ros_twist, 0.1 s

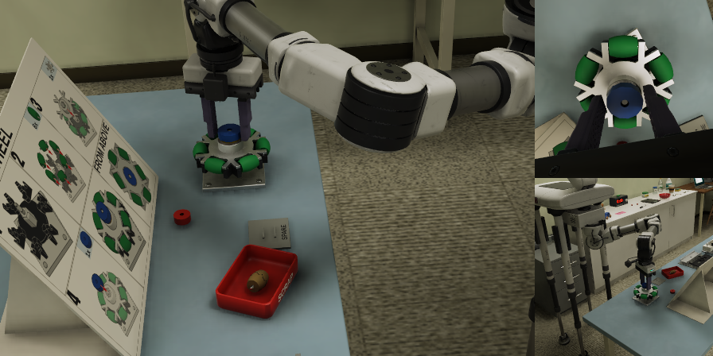R 701 -83 82, 0 0 -100, -95 31 0, 44. Base. Camera 644 1114 810, 0 -82 -57, -100 4 -6

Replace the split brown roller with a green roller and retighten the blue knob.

twist: {linear: {x: 0.000, y: 0.000, z: 0.000}, angular: {x: 0.01, y: 0.00, z: 2.01}}
gripper: {position: 0.044}
cmd_vel: {linear: {x: 0.000, y: 0.000}, angular: {z: 0.00}}
